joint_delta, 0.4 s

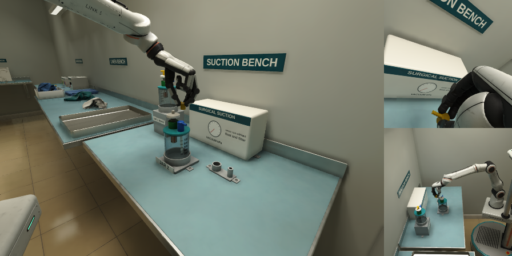R joints -34 18 86 -54 63 49, 668 295 246, 6 -1 -100, 96 -26 6, 10, tips 21 52 176, 34 82 178, 9 84 178, -14 60 80, -31 59 72. Torso joints 461. Base. Camera 423 -357 393, 38 86 -35, 91 -40 1

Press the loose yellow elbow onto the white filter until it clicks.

R531380626632376326490t501515495i499493497m500493497r499502499l501500500 B500500500
